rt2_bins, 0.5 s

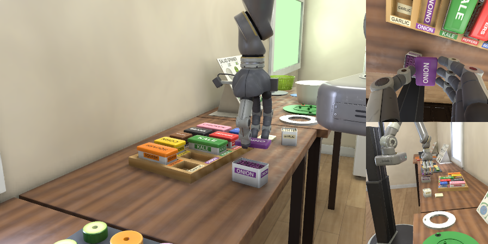R 384 19 968, 0 0 -100, 30 -96 0, 52, tips 0 -41 176, 30 34 178, 0 35 178, -30 35 178. Base. Camera -97 770 1220, 67 -70 -24, -72 -69 -2

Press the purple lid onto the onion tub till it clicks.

0 111 160 115 128 128 86 194 128 128 128 128 128 128 128 128 128 128 128 128 128 128 128
